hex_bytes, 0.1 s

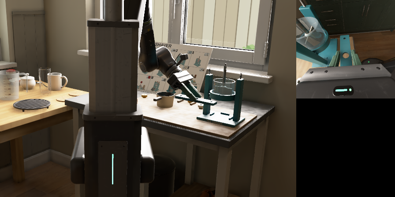R 202 377 1401, 64 63 -44, -56 0 -83, 35. Base. Camera 505, 1 27 96, 100 -3 0

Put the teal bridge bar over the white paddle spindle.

9047BC79C800800800FEE800800800
